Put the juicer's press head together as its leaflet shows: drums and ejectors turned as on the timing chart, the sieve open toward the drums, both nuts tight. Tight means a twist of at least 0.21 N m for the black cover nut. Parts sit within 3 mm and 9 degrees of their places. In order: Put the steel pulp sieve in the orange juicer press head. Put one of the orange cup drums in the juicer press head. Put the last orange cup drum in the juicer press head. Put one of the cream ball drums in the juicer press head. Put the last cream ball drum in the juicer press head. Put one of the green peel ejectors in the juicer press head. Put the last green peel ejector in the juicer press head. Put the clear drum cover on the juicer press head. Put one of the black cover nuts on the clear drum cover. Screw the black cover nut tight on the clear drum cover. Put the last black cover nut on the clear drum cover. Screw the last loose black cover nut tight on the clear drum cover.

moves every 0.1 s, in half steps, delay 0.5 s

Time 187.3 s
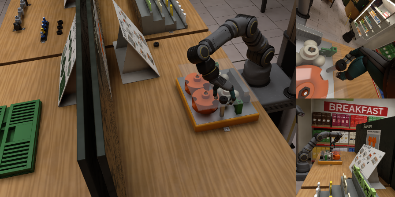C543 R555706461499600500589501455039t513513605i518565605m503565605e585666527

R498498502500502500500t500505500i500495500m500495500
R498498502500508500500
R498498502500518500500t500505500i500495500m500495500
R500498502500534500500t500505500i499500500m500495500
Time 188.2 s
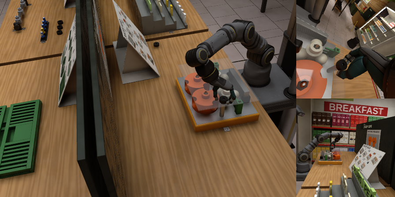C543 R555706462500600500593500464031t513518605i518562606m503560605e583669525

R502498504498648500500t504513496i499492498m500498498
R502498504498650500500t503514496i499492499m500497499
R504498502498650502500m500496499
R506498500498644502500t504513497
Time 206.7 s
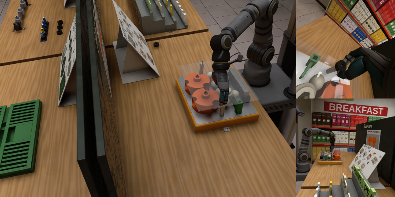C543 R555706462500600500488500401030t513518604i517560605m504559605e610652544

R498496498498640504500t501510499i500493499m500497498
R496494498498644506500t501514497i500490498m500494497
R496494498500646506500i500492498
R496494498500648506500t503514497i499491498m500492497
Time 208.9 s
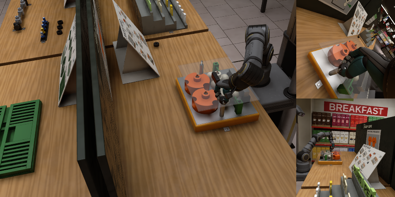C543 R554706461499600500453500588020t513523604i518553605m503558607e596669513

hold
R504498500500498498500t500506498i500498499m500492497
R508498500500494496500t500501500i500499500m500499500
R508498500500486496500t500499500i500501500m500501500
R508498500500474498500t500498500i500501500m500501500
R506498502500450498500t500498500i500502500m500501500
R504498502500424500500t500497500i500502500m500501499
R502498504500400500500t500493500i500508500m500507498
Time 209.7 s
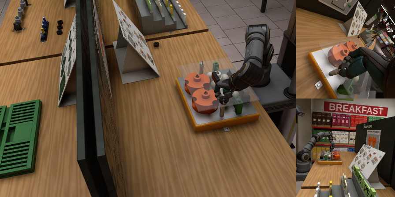C543 R554706461499600500452500588021t513522604i518553605m503558607e596669513

R502498504500386500500i500510500
R502498504502390500500i500508500m500504499
R502498504502406500500t499498500i500503500
R500498504500436500500m500499500
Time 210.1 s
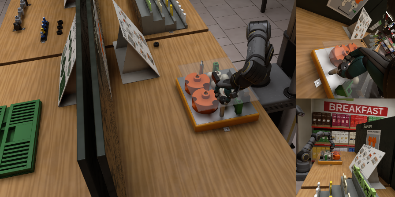C543 R555706461500600499439500579026t513520604i518556605m503561607e597666516

hold
R498498502
hold
R500500502500498500500
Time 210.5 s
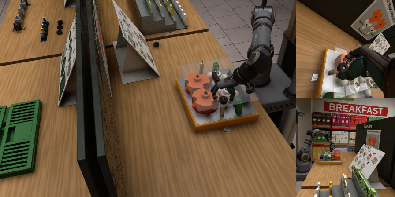C543 R555706461500600500406500533040t513514604i518566605m503566605e603657529

hold
hold
Rt500503500i500497500m500497500
Rt500505500i500495500m500495500
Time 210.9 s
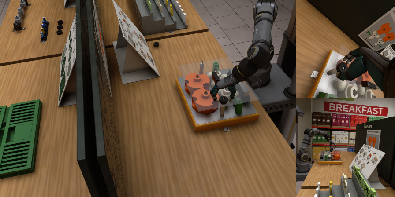C543 R555706461500600500401500513040t513513604i518566605m503566605e607654535

Ri500495500m500495500
Rt500504500i500495500m500495500
Rt500501500i500495500m500495500
Rt500499500i500495500m500495500
Ri500495500m500495500
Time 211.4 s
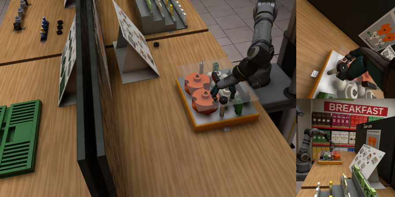C543 R555706461500600500401500512037t513514604i518564605m503564605e607654535

Ri500495500m500494500
R498498500500502500500t500506499i500496499m500498499
R500498500500514500500t502520495i499489496m500494497
R500498500500528500500t503532489i499481492m500490495
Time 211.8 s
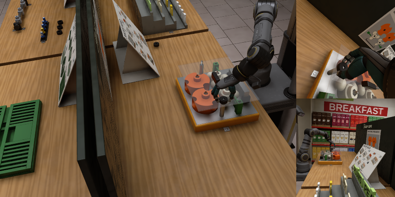C543 R556706461500600500401500512028t513517604i518558605m503558605e607654535

R500498500500538500500t503532489i499481492m501489495
R498498502500544500500t502523493i499486494m501491496
R498498502500546500500t504526491i498485494m501489495
R500498502500548500500t506529489i498483493m500487495
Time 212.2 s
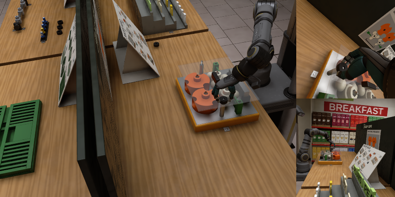C543 R555706461500600500401500513025t513517604i518554605m503555606e607654535

R500498504500548500500t508532487i498481492m500486494
R500498502500548500500
R500498502500546500500t509532487
R500498502500544500500i496484492m501484493
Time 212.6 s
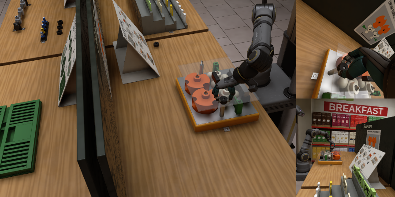C543 R555706461500600500405500531022t510520604i519552604m504556605e605656531

R500498502500534500500t511532486
hold
hold
Rt513531487
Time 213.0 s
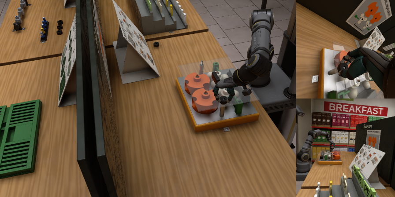C543 R555706461500600500416500554020t508521604i521550604m503557606e602659525

hold
Rt514531486i496484492
Rt511524492i496486494m499487495
Rt503509498i499496498m499495498
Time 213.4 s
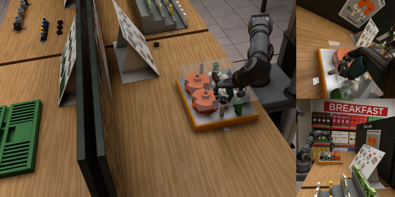C543 R555706461500600500426500567020t507521603i521550604m505558606e600662521

R502496502t498500500i501500500m500501500
Rt499499500i501500500m501501500
R502498502t499498500i500501500m501501500
Rt500498500i500501500m501502500
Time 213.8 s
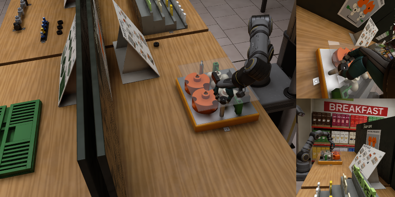C543 R555706461500600500427500568020t509521604i520550604m505558606e599662520

R500500502t501495500i500506500m500505500
Rt503494500i499511500m499508499
Rt504495500i497513500m498505499
Rt503498500i497507500m498501499
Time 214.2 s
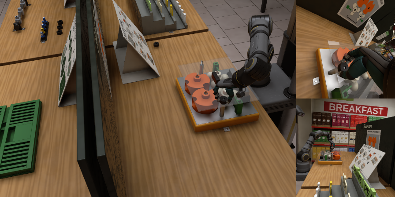C543 R555706461500600500427500568025t508519604i521553605m505560606e599663520

hold
R498496502t501497500i499502500m500501500
R498480502t501495501i499505501m500505501
R492460506500498500500
R480440526500496500500m500503500
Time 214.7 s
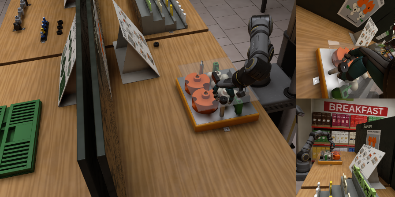C543 R555706461500600500427500568039t510514604i520563605m505567605e599663520

R461434549500494500500
R445450581500490500500
R433476603500488500500
R426498619500486500500
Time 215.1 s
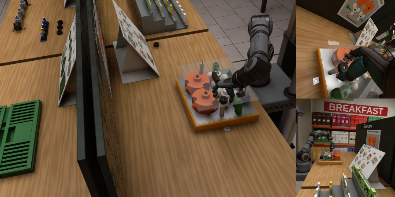C543 R555705461500600500427500568044t512511604i518568605m504568605e599663520

R422510625500486500500
R422514629500486500500
R422514629500488500500
R422514629500486500500
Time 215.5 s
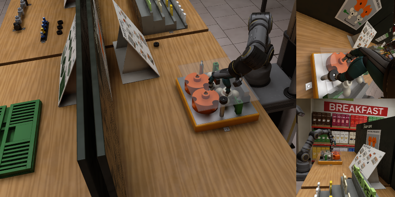C543 R551697467500600500425500566050t512508605i518571606m504571605e600660524

R422516631500486500500
R424516631500484500500
R428516633500484502500
R430516633500482502500
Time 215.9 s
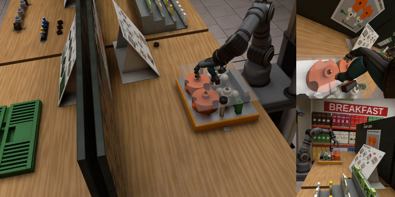C543 R539697485500600500420500560050t512508605i518571606m504571605e604655537

R434516635500482502500
R438516637500480500500
R440516639500478500500
R444516639500476502500
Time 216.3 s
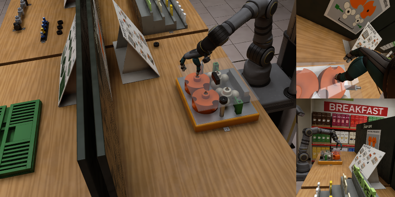C543 R527700505501600500416501554050t512508605i518571606m504571605e609652545

R446516641500476502500
R450516641500474502500
R452514643500474502500
R456514645500472502500
